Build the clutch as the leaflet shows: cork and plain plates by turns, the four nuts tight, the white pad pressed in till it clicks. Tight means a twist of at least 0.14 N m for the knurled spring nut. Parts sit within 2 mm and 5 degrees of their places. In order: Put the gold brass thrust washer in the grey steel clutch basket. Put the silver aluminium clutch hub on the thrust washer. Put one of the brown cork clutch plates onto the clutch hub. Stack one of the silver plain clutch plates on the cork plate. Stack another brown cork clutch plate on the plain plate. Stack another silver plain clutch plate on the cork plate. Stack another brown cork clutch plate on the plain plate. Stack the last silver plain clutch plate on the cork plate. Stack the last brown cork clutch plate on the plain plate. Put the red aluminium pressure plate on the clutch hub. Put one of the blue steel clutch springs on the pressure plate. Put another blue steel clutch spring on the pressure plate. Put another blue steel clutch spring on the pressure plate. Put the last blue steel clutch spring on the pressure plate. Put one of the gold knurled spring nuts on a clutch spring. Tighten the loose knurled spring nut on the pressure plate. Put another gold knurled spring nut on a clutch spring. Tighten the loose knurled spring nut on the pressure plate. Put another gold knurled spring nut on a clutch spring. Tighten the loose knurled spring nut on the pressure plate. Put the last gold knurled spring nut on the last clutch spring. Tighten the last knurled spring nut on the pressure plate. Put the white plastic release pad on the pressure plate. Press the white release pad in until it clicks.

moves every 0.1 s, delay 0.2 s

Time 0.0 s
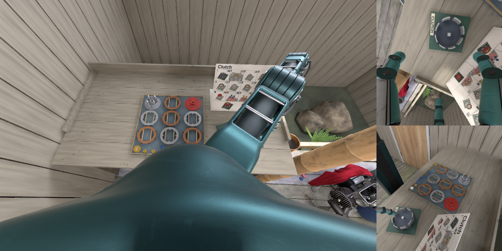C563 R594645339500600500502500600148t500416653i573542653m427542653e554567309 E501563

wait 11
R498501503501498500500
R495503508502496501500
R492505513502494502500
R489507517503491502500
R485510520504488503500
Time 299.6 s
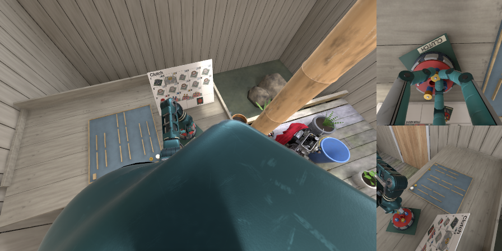C563 R493696341501600499403501524011t500482652i506504650m486508652e483634280 E447563

Rt500499500i501500500m499500500
Rt500499500i501501500m499500500
Rt500499500i502501500m499500500
Rt500498500i502501500m499501500
Rt500498499m499501499
Ri501501500
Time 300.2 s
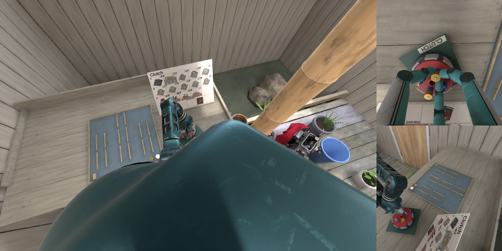C563 R493696341501600499403501525017t500479653i509505650m483510653e483634280 E447563

Rt500501500
Rt500502500
R500495500
R501484501501500501500
R498480500501497501500
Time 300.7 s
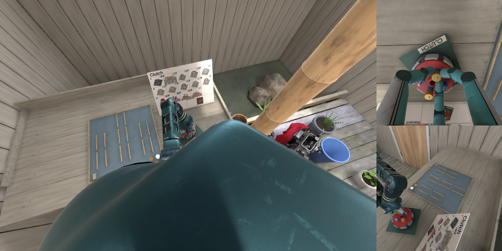C563 R493696341501600499403501525019t500479652i510506650m481511652e483634280 E447563

R488484494500492500500i505503501
R475491486500486500500t500499501i507504502m500500501
R463499479500480500500i507504502
R456504475500476500500i505503501
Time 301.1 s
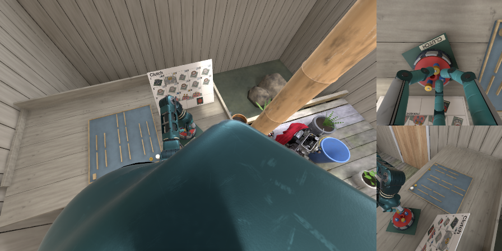C563 R490690340500600500402500519020t500480652i511506650m482511652e482635278 E447563

R453506474500474500500
R452506474500473500500
R453506474500473500500
R453506474499474501500
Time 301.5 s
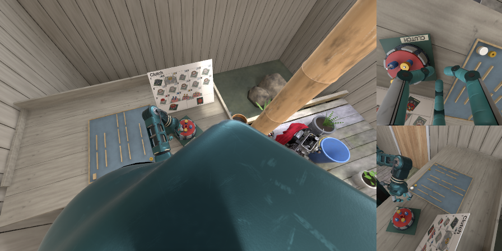C563 R473690330500600500401500485026t500479653i518510652m481511653e478639266 E447563

R453506474499474501500
R453506474500473501500
R453506473500473501500
R452506474500473501500
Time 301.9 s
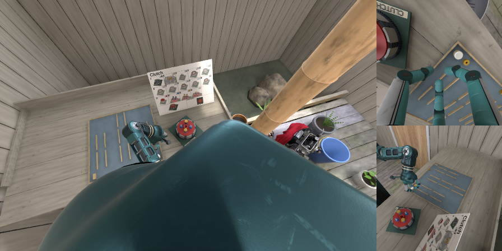C563 R452693319501600500415501448026t500479653i519511652m481511653e475641256 E447563

R452506474499473501500
R453506474499474501500
R453506475500474501500
R453506474500473501500
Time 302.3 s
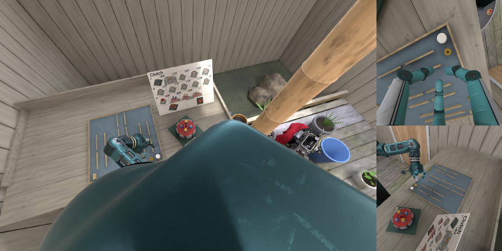C563 R431695307501600500443501418026t500479653i519511652m481511653e472642252 E447563

R452505474499473500500
R452505474499473500500
R452505474500473501500
R456507475500475501500
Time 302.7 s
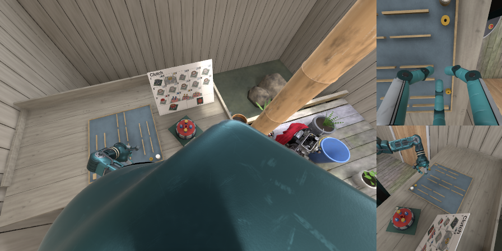C563 R411698296501600500480500402026t500479653i519511652m481511653e466641250 E447563

R461508478499478501500
R469510484499481501500
R481514490500486501500
R491514495500491501500
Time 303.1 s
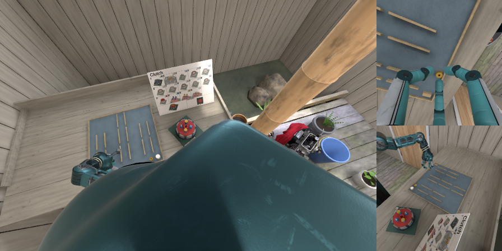C563 R391701285501600500518500402026t500479653i519511652m481511653e457638249 E447563

R498508499
hold
hold
hold
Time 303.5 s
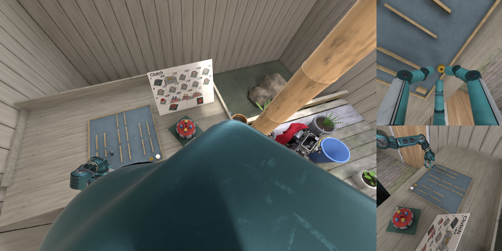C563 R386706282501600500532500405026t500479653i519511652m481511653e454637248 E447563

hold
hold
R500500501
R500500502
hold
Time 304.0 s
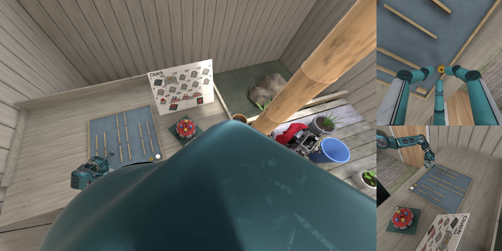C563 R386706282500600500532500405026t500479653i519511652m481511653e454637248 E447563

hold
hold
R500508500
R500516499
R500518499
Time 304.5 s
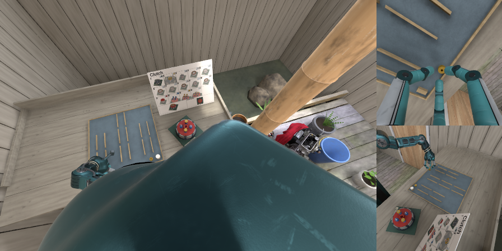C563 R386706283500600500532500405026t500479653i519511652m481511653e454637248 E447563

R499515500
R500509501
hold
Rt500499500
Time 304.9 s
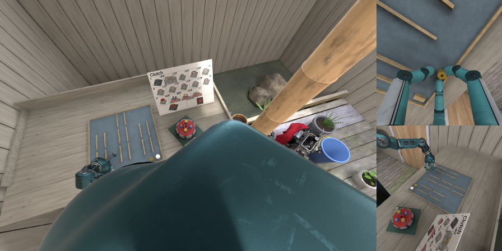C563 R386713282500600500532500405026t500479653i519511652m481511653e452636249 E447563

Rm499500500
Rt500503500i498499501m502499500
Rt500505500i496498500m504497500
Rt500505500
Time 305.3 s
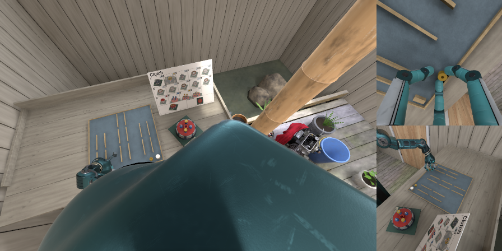C563 R386713283500600500532500405026t500478653i519511652m482511652e452636249 E447563

Rt500505500i499500500m500500499
Rt500505500
Rt500505500
R500501500t500505500
